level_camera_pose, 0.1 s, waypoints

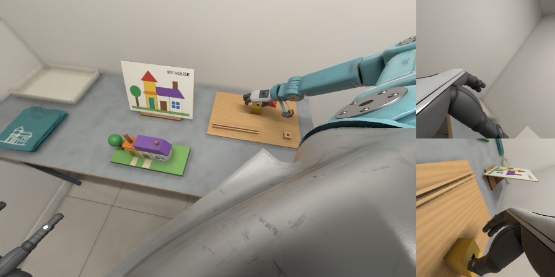R 228 564 551, 11 88 47, -97 -1 24, 62, tips 15 8 125, 21 85 126, 4 86 125. L -381 365 42, 15 1 99, 96 25 -15, 96, tips 15 12 123, 21 -106 124, 4 -106 125. Base. Head -38 58. Camera 642, 0 85 53, 100 0 0
R557641388511588547403499524062t500500500i500500500m500500500 L405591260515501599596525485096t500500500i500500500m500500500 B500500500 E500500

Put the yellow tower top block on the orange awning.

R561642389510588546403500523062t500499500i500501500 B500500501 E502499
